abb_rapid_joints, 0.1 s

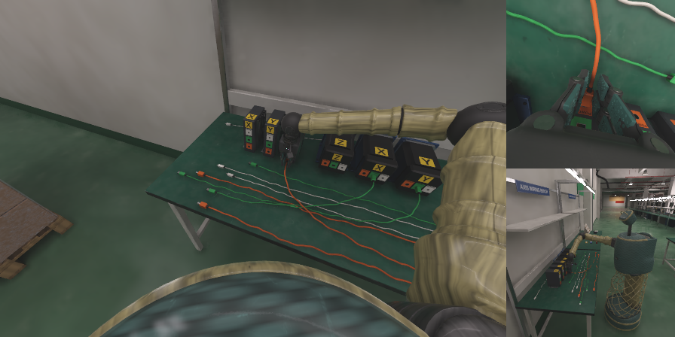R joints 100 51 66 108 -97 -72 89, 737 -262 52, 12 -7 -99, 51 86 0, 18. Torso joints 630. Base. Head -8 47. Camera 127 -11 679, 68 -9 -73, -14 -99 0
MoveAbsJ [99.9,50.7,65.8,107.8,-97.1,-72.4,88.9], vmax, fine, tool0;
g_MoveTo 17.8;
Set_torso [630.3];
Set_base [0.0,0.0,0.0];
Set_head [-7.9,46.9];

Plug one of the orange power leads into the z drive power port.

MoveAbsJ [100.0,50.5,65.7,106.6,-97.5,-71.9,88.0], vmax, fine, tool0;
g_MoveTo 0.1;
Set_base [0.1,0.0,0.0];
